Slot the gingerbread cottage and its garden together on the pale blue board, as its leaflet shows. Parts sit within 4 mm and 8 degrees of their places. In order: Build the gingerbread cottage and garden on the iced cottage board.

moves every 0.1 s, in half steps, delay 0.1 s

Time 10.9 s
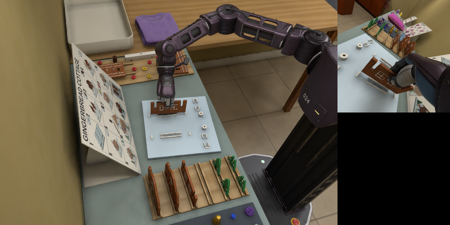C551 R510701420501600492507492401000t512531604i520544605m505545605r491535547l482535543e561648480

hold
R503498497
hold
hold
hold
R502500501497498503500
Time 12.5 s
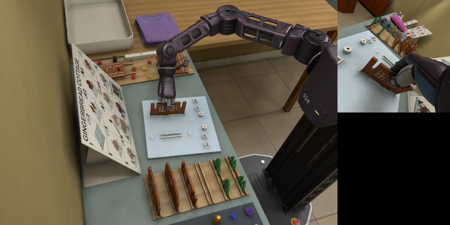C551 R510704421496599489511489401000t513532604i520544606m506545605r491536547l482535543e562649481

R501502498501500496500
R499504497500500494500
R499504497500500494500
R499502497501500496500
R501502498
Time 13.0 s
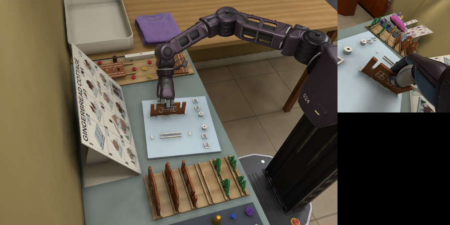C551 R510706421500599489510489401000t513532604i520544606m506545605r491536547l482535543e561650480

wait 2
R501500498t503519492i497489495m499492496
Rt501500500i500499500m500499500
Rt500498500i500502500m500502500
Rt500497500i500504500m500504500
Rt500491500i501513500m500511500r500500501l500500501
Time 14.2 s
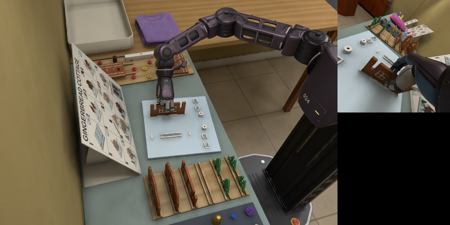C551 R509706421500599490510490401027t513519604i520559605m505559605r491534552l482533547e561650479

R503488499l501500501
R503468499r500500502l500500501
R505456487501506498500r500500502l500500501
R511456464501514498500l500500501
R515468442503524499500l500500501
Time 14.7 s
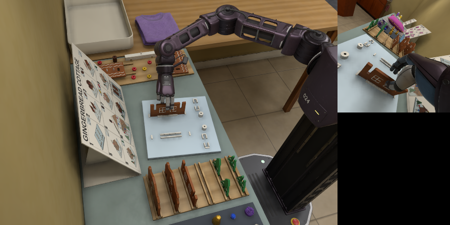C551 R510700420501599490507490401027t513520604i520559605m505559605r492533554l482533548e561648480

R518482428503532499500r500500501l500500501e500472496
R519494426501538498500e495466490
R519498430500538500500l501500501e493466485
R518498434502538501500
R518498434502538501500
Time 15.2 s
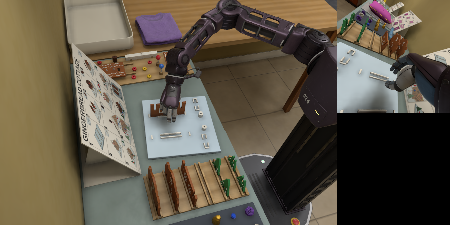C551 R514697402499600492477492403027t513520604i519559605m505559605r492533555l482533550e560640477

R517498436501538498500
R517498438501538498500e488458453
R516498440503540499500e488472453
R515500442500540500500e486488452
R516498440500540500500e485494448
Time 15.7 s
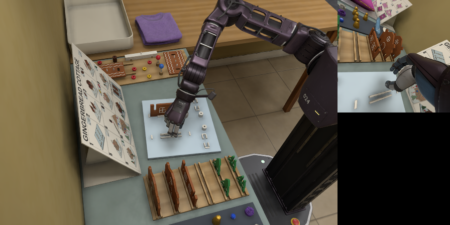C551 R517697386498600495446494416027t513520604i519559605m505559605r492533556l482533550e557630466

R516498440500538500500e485504448
R514498439499538502500e486504439
R515500437499540502500e488508436
R517500436499540502500e490506428
R517500436499538502500
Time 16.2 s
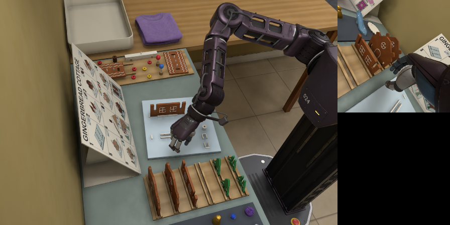C551 R521697371496600496420494440027t513520604i519559605m505559605r492533556l482533550e553630451

R519500432499538502500
R519502430502538501500
R519502432502534501500
R517504436499530502500
R515506448499524502500e514510426
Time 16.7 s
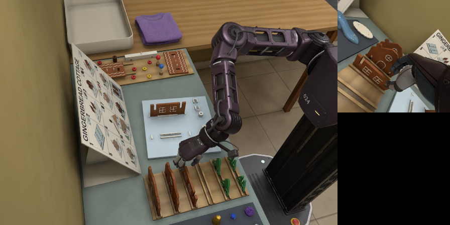C551 R525697353494600498405494469027t513520604i519559605m505559605r492533556l482533550e553632429

R511510464499516502500
R508508479499508502500
R503504492
hold
R502498501500500500500
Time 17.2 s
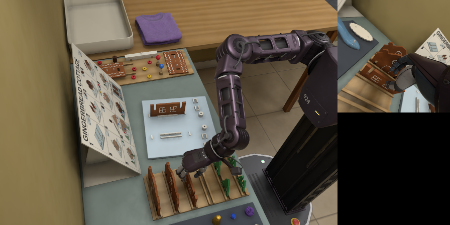C551 R526699347493600498403492479027t513520604i519559605m505559605r492533556l482533550e555635417

hold
R503502499
R500514500
R500526500
R500530500501500498500
R502530501
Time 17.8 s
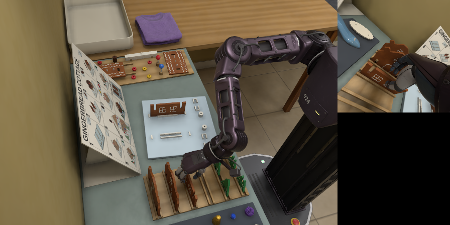C551 R526703347493600498403493479027t513520604i519559605m505559605r492533556l482533550e555636417

R503520499
R503514499
hold
hold
hold
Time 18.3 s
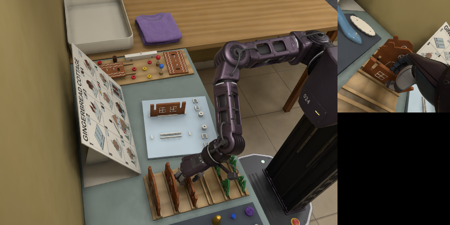C551 R526707347494600498402494479027t513520604i519559605m505559605r492533556l482533550e555640416

Rt500504500i500497500m500495500
hold
Rt499504500i500496500m500495500
Rt499504500i500497500m500495500
Ri500497500m500495500
Rt500503500i500496500m500495500
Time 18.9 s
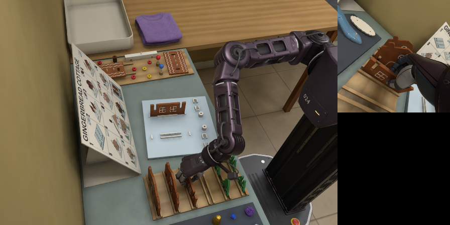C551 R526707347494600498402494479015t512525604i519554605m505551605r492533556l482533550e555640416

Rt500504500m500495500
Rt500504500i500496500m500495500
Rt500504500i500496500m500495500
Rt500499500i500496500m500500499
Ri500496500m500501499
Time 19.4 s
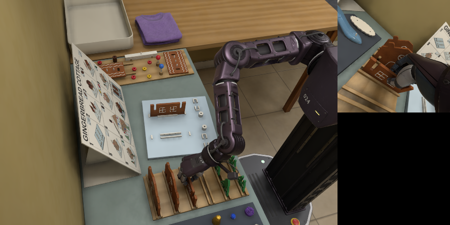C551 R526707347494600498402493479006t512528605i520549605m505546606r492533556l482533550e555640416

Ri500496500
Ri500496500
Rt500502500i500498500
Rt502517495i499494497m500493497r500501499l500500499
R502496501t504530486i497488493m499487493r500500497l500500498
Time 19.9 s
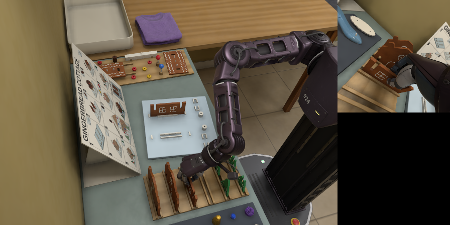C551 R526707347494600498402494479005t512528605i520544605m505546605r492533555l482533550e555640416

R501484503502496501500t505536479i496483490m498483490
R500470511502492501500t505534480r500500498l501500498e497472518
R494470528500482500500i496482490r500500498l501500498
R490480543500470500500r500500498
R488490551501462498500m498483489r500500498l500500498
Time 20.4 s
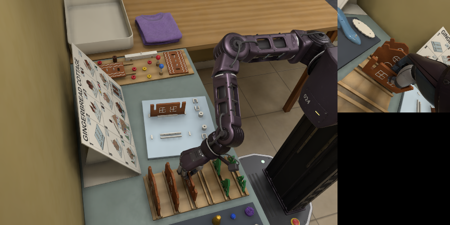C551 R525702351494600498405493470000t512532604i519544605m506545604r492534552l483533547e554636421

R489494552501462498500
R489494547501462498500r500500498l500500498
R490494543501460498500e498488568
R491494541501460498500e502484558
R491496541500462500500r500501498l500501499e504486557
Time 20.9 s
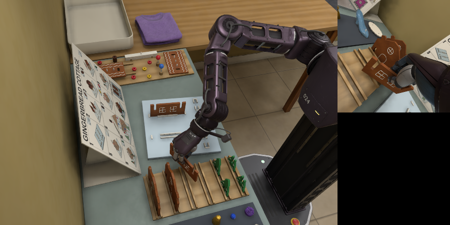C551 R522701363496600497422495438000t512532604i520544605m505545604r492533549l482533544e552633440

R491496541500462500500
R492498540501460498500
R492496540501460498500
R492496540500460500500
R489496541499460502500
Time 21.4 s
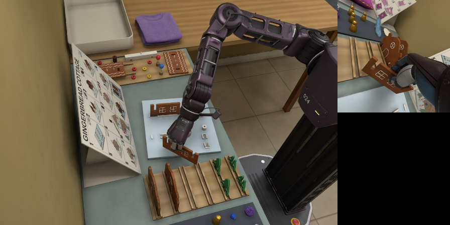C551 R519701374498600496448496415000t512532604i520544605m505545604r492534548l482534543e553630452

R492498540500460500500
R491498541498460499500
R490498543498460499500
R490498545500460500500
R492498546499460502500
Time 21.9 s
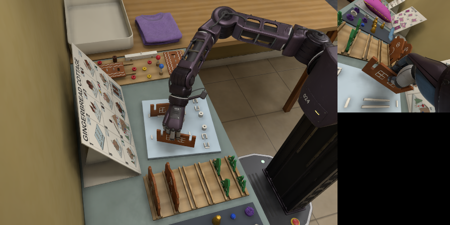C551 R515700387500600494484494401000t512532604i520544605m505545604r492534548l482534543e554643465

R492500546499464502500
R491500541499470502500
R493504530500480500500
R497508518500488500500
R500506506500494500500
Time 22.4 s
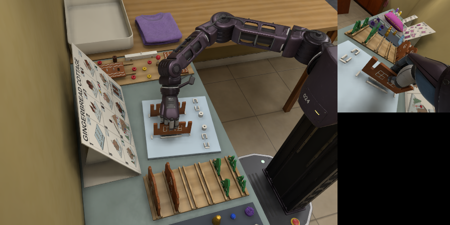C551 R513701396501600493506493400000t512532604i520544605m505545604r492534548l482534543e555648467

hold
R503500499
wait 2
R502500501498498506500
R502500501497498509500
R502502501497498509500
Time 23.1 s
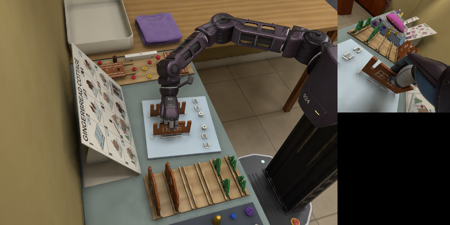C551 R513702396500600493509493401000t512532604i520544605m505545604r492534548l482534543e555649468

R503506499497498508500e504498508
R503510499
R503510499
R504508500
R506504500
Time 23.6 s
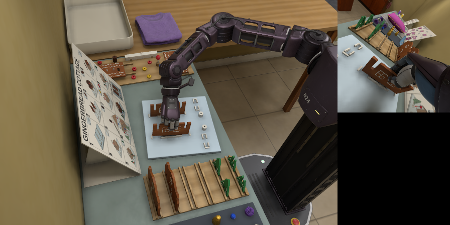C551 R513704397495599491510491401000t512532604i520544605m505545604r492534548l482534543e556650469

R508502501
R509500499
R505500498501500498500
R501502498501500496500
R499504497500500494500
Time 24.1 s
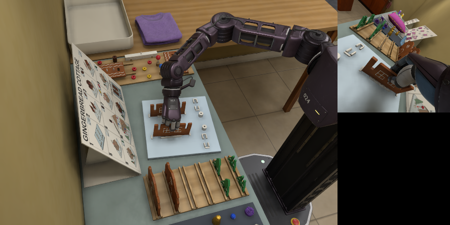C551 R514705397495599491510491401000t512532604i520544605m505545604r492534548l482534543e556650470

R498504499500500494500
R498504499
R501502498501500498500
Rm499482488r500501499l500501499
hold
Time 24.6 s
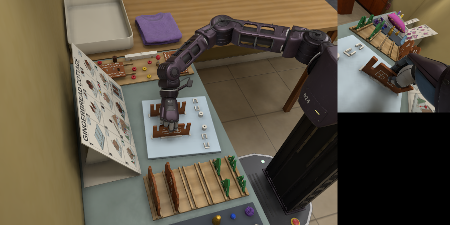C551 R513706397499600491510491401000t512532604i520544605m505545604r492534548l482534543e556651468

hold
Rt502518493i498491496m499490495
Rt500501500i500499500m500499500r500499500l500499501
Rt500498500i500502500m501502500
R501502498t500497500i500504500m501504500
Rt501491500i500511500m500511500r500500502l500500501
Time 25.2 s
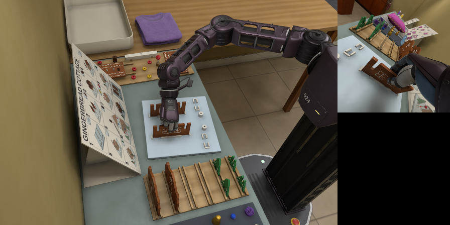C551 R513706397499600491510491401004t512529604i520546605m505546605r492534547l482534543e556651468

Rt501489500i500513500m500512500r500501504
Rt501493500i500509500m501508500r500500504l501499504
Rt500498500l501499503
Rr500500502
Rr500500502l500500501
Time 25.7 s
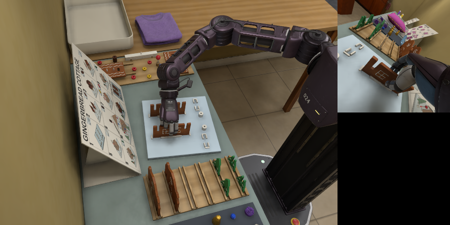C551 R513706397500600491510491401026t513520604i520559605m506559605r492534551l482533547e555652467

R503486499l500500501
R503468499500502500500r499500502l500500501
R505446491500510500500l500500501
R509430476500522500500r500500502l500500501
R513440458502530501500l500500501e499446497
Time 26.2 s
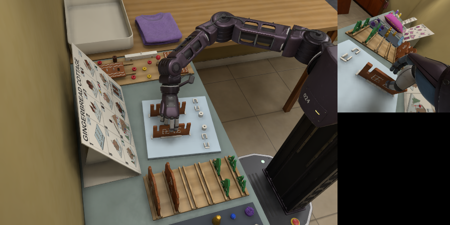C551 R513698396499600491505491401026t513520604i520559605m506559605r491534554l482533548e556648469

R517468442503532499500l500500501e494452481
R518494440501528498500l500500501e493468474
R514510450498520499500
R510512467500512500500
hold
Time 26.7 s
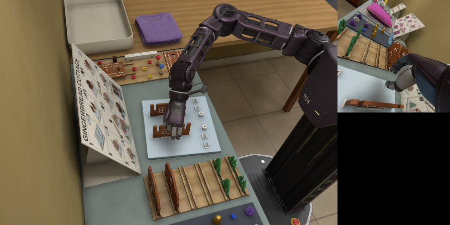C551 R516694383498600492481492402026t513520604i520559605m506559605r492534555l482533549e555639465

hold
hold
B501504495
R503500499 B503515482
B507529465
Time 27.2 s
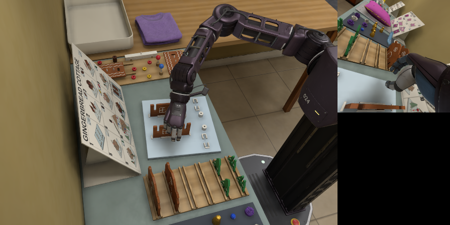C551 R516694383498600492479492402026t513520604i520559605m506559605r492534555l482533550e555638463

B510541450
B513548441
B513549439
B511544446
B508533459
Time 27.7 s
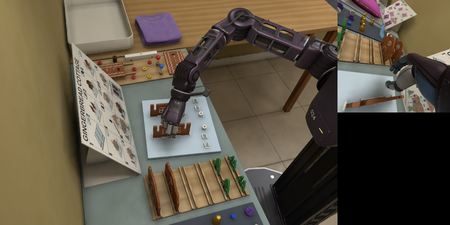C551 R514695386496600494460493408026t513520604i520559605m506559605r492534555l482533550e566638458

B505519475
hold
hold
hold
R503498497499500502500
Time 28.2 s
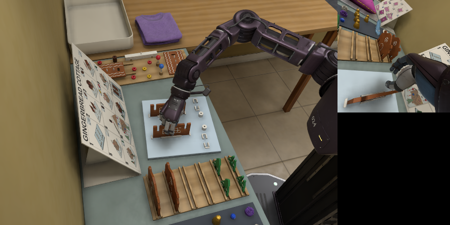C551 R513695389496600493455492411026t513520604i520559605m506559605r492534555l482533550e571638457

hold
hold
hold
hold
R503494482500508500500
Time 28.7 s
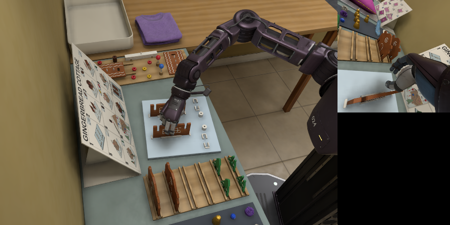C551 R513695388495600493455492411026t513520604i520559605m506559605r492534555l482533550e571638457

R501488462500516500500
R501484445500524500500
R500484436500532500500
R502484432500536500500
R503484435500538500500e485452437
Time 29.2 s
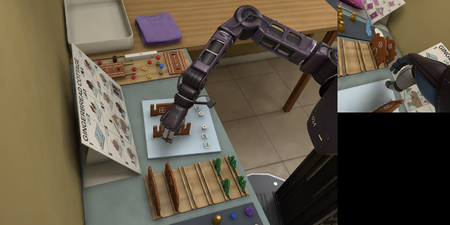C551 R513692377494600494438492422026t513520604i520559605m506559605r492534555l482533550e568630449

R502486437500540500500e484472439
R500488438500540500500e484484439
R500488436498540499500e486486435
R500486436498540499500e486492433
R501488434500540500500e486508435
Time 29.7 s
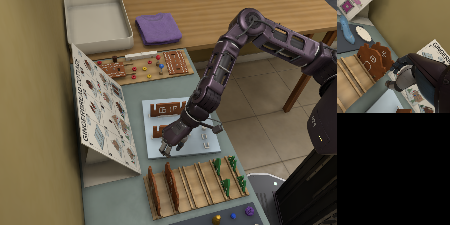C551 R513689361494600496415492448026t513520604i520559605m506559605r492534555l482533550e564622433

R501490434500540500500e486516429
R502492437499536502500
R503492441499528502500
R503500456500520500500
R502506471500512500500
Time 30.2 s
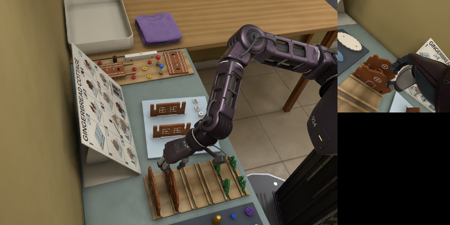C551 R512686345492600498403492476026t513520604i520559605m506559605r492534555l482533550e562624414

hold
R502500494
hold
hold
hold
R501514503
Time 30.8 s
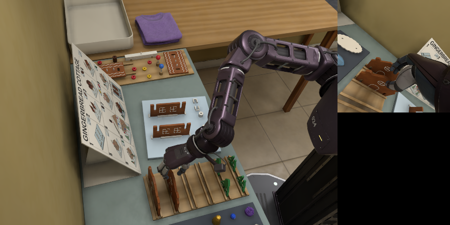C551 R512687343492600498402492479026t513520604i520559605m506559605r492534555l482533550e562625409

R500526504499500502500
R501532503
R502530501
R503522499
R503512499
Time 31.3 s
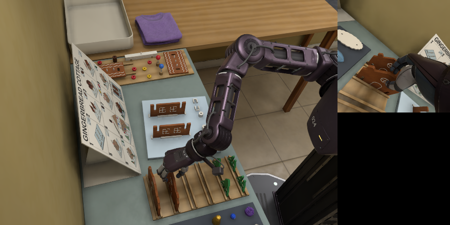C551 R512694343492600498402491480026t513520604i520559605m506559605r492534555l482533550e561629410

R503504499
hold
R503500499
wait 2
Rt500504500i500497500m500496500
hold
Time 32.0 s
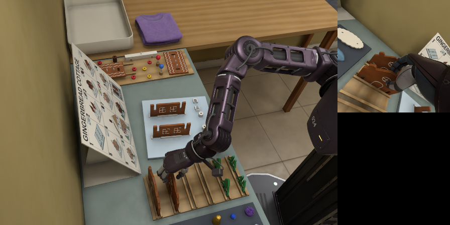C551 R512695343492600498403491479026t513520604i520559605m506558605r492534555l482533550e560630410

Rt500504500i500497500m500496500
Rt500504500i500497500m500496500
Ri500497500m500496500
Rt500504500i500497500m500496500
Rt500504500i500497500m500496500
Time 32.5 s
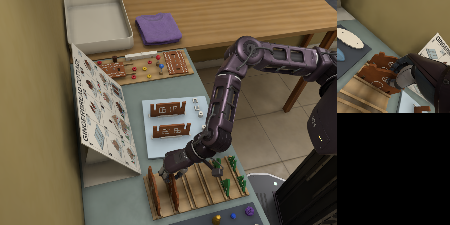C551 R512695343492600498403491479014t513526604i520553605m506552605r492534555l482533550e560630410

Rt500504500i500496500m500496500
Rt500504500m500496500
Rt500504500i500496500m500496500
Rt500499500i500496500m500501500
Ri500496501
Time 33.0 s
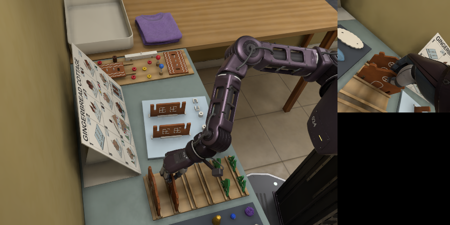C551 R512695343492600498403491479005t513530605i520548605m506547606r492534555l482533550e560630410

Ri500496501
Rt500502500m500499500
Rt501516494i498493496m499493497r500500499
R503496499t504530486i496487493m499486493r500500497l501500498
R503480499t506537478i495482489m498483490e504482500
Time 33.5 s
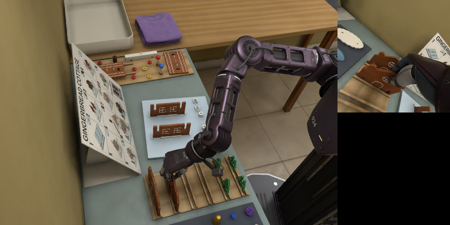C551 R512695343492600498402491480002t512532604i519545606m507546604r492534554l482533549e560630410

R501458503500502500500t506535479
R498438516i497481490r500500498l500500498
R494424534500504500500i495482490m497483490r500500498
R489426558500504500500r500500498l500500498
R486438578500504500500e516460566
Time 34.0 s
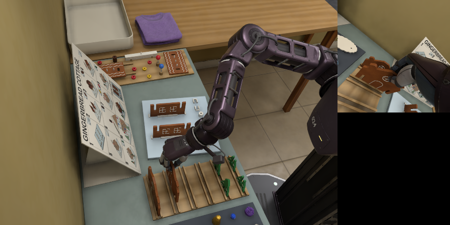C551 R511682348492600498402491482000t512533604i520545605m506546604r492534551l482533546e562623414

R484452590500504500500r500500498l501501498e518468573
R482462596500506500500e517480575
R480474599502506501500e519490575
R480480599502506501500i495483491r500501498l500501499e520494572
R480484599501506498500e522500568
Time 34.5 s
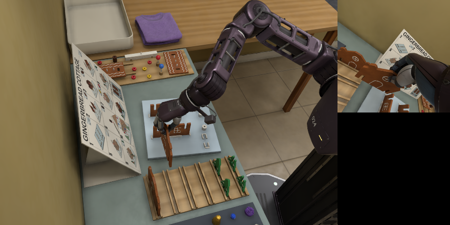C551 R506672373491600498401491486000t512532604i521544605m505546605r492534549l483534544e567616433

R481488597501506498500e523504564
R481496597502506501500e524510562
R482500596502506501500i496482490r499501499l499500499e523512558
R484506584e521514548
R488512568502504501500e516514538
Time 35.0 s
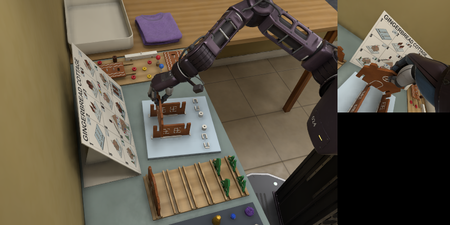C551 R500671401492600499401491491000t512533604i520545605m505546604r491536547l481535543e574618452

R493516542
R496518522
R500512506
R502504501
hold
